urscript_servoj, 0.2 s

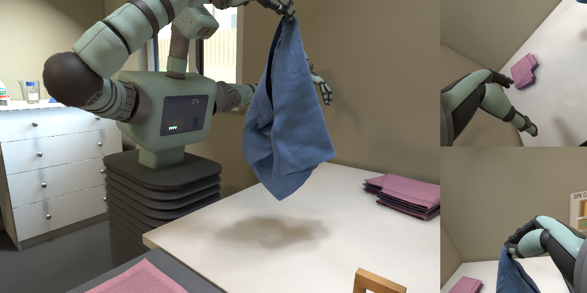R joints 97 64 -27 112 -141 87 -101, 552 -84 491, 34 81 -48, 94 -29 17, 0, tips 14 34 105, 18 42 105, 3 40 107. L joints -12 89 63 126 127 -108 67, 391 403 284, 0 0 -100, -100 0 0, 81, tips 13 10 103, 18 -89 104, 3 -90 105. Torso joints 150. Base. Camera 864 -608 366, -66 71 -23, 73 68 1
servoj([1.6867, 1.1086, -0.4694, 1.9550, -2.4554, 1.5193, -1.7545]) # right
rq_move(255) # right
set_thumb([0.014, 0.034, 0.105]) # right
set_index([0.018, 0.042, 0.105]) # right
set_middle([0.003, 0.040, 0.107]) # right
servoj([-0.2092, 1.5449, 1.1024, 2.1916, 2.2088, -1.8827, 1.1659]) # left
rq_move(0) # left
set_thumb([0.013, 0.010, 0.103]) # left
set_index([0.018, -0.089, 0.104]) # left
set_middle([0.003, -0.090, 0.105]) # left
set_torso([0.150])
set_base([0.000, 0.000, 0.0000])

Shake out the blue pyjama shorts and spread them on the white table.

servoj([1.6112, 1.1531, -0.4299, 1.9410, -2.4005, 1.4610, -1.8112]) # right
set_thumb([0.017, 0.064, 0.088]) # right
set_index([0.015, 0.022, 0.095]) # right
set_middle([0.005, 0.027, 0.099]) # right
servoj([-0.2079, 1.5476, 1.0998, 2.1992, 2.2114, -1.8761, 1.1666]) # left
set_base([0.000, 0.000, 0.0001])
